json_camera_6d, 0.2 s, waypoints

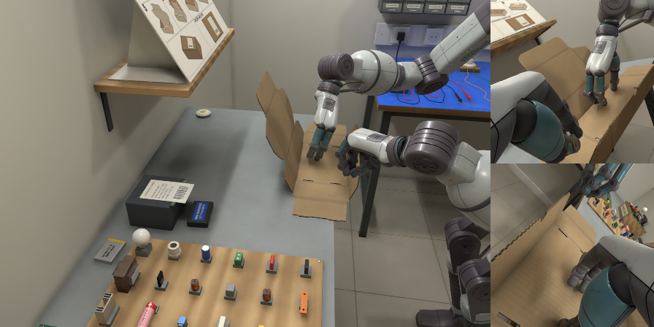R 218 -46 1240, -23 80 55, -20 51 -84, 52, tips 22 21 153, 30 94 154, 6 94 154. L 271 14 1012, -14 59 80, 65 66 -37, 0, tips 20 -51 152, 30 -65 155, 6 -64 154. Base. Camera 1467, -1 -84 -55
{"right": {"position": [0.218, -0.046, 1.240], "rotation": [0.951, 0.307, -0.045, -0.204, 0.510, -0.836], "gripper": 0.052, "thumb": [0.022, 0.021, 0.153], "index": [0.030, 0.094, 0.154], "middle": [0.006, 0.094, 0.154]}, "left": {"position": [0.271, 0.014, 1.012], "rotation": [0.750, -0.463, 0.473, 0.647, 0.664, -0.375], "gripper": 0.000, "thumb": [0.020, -0.051, 0.152], "index": [0.030, -0.065, 0.155], "middle": [0.006, -0.064, 0.154]}, "base": [0.000, 0.000, 0.000]}

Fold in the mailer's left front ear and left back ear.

{"right": {"position": [0.219, -0.033, 1.249], "rotation": [0.952, 0.300, -0.051, -0.205, 0.506, -0.838], "gripper": 0.057, "thumb": [0.028, 0.018, 0.153], "index": [0.031, 0.098, 0.155], "middle": [0.006, 0.094, 0.155]}, "left": {"position": [0.237, 0.032, 1.009], "rotation": [0.626, -0.670, 0.400, 0.780, 0.524, -0.343], "gripper": 0.000, "thumb": [0.021, -0.052, 0.152], "index": [0.030, -0.063, 0.155], "middle": [0.006, -0.064, 0.154]}, "base": [0.000, 0.000, 0.000]}
